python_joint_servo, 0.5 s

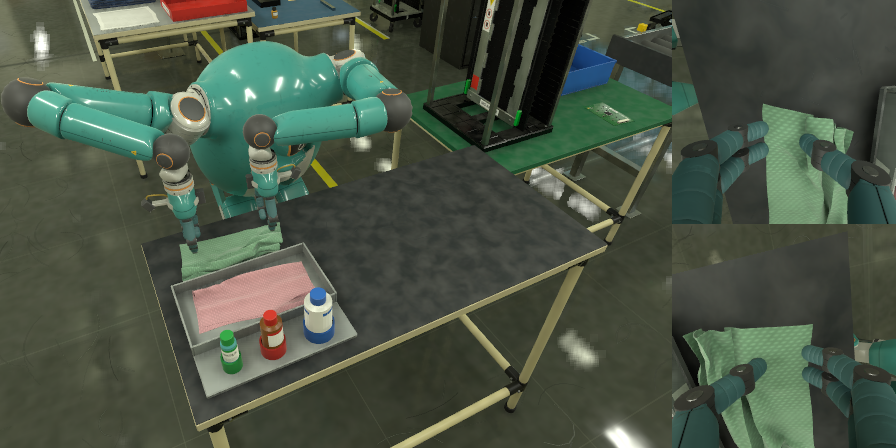R joints 82 121 -47 144 108 -75 -116, 322 -329 37, 1 0 -100, -97 23 -1, 34, tips 0 -26 145, 12 25 146, -12 25 146. L joints 131 18 -75 98 -83 89 96, 348 -147 40, 2 -1 -100, 98 -21 2, 30, tips 0 24 145, 12 -23 147, -12 -23 146. Torso joints 323. Base. Camera 1188 -483 798, -64 40 -66, 52 85 1
right.servo_j([1.429, 2.106, -0.824, 2.513, 1.881, -1.301, -2.022])
right.gripper.move(0.034)
right.move_thumb(0.000, -0.026, 0.145)
right.move_index(0.012, 0.025, 0.146)
right.move_middle(-0.012, 0.025, 0.146)
left.servo_j([2.286, 0.317, -1.311, 1.707, -1.447, 1.554, 1.671])
left.gripper.move(0.030)
left.move_thumb(0.000, 0.024, 0.145)
left.move_index(0.012, -0.023, 0.147)
left.move_middle(-0.012, -0.023, 0.146)
torso.move(0.323)
base.move(0.000, 0.000, 0.000)

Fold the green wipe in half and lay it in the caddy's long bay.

right.servo_j([1.424, 2.107, -0.837, 2.514, 1.873, -1.284, -2.027])
right.move_thumb(0.000, -0.025, 0.145)
left.servo_j([2.279, 0.315, -1.321, 1.704, -1.455, 1.546, 1.697])
left.move_index(0.012, -0.023, 0.146)
base.move(0.000, 0.000, 0.001)
